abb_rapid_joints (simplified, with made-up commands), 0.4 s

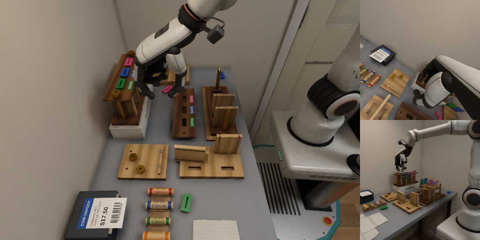R joints -15 -2 97 -23 57 -1, 616 142 265, 0 0 -100, 100 7 0, 17, tips 23 41 169, 24 97 174, 8 61 122, -14 58 87, -30 57 79. Torso joints 377. Base. Camera 516 563 620, 8 -67 -73, -100 -9 -3
MoveAbsJ [-14.5,-2.3,97.0,-23.3,57.0,-1.4], v10, fine, tool0;
g_MoveTo 17.0;
Set_thumb [23.1,40.8,168.6];
Set_index [24.4,96.8,174.4];
Set_middle [7.9,61.4,121.8];
Set_ring [-13.8,58.1,86.9];
Set_little [-30.4,56.9,78.6];
Set_torso [376.7];
Set_base [0.0,0.0,0.0];

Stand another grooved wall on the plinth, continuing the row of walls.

g_MoveTo 136.3;
Set_thumb [21.5,-14.8,175.4];
Set_index [33.2,147.3,177.7];
Set_middle [9.1,147.7,178.0];
Set_ring [-14.8,58.3,91.9];
Set_little [-30.5,56.4,82.4];
Set_base [-0.1,0.0,0.0];
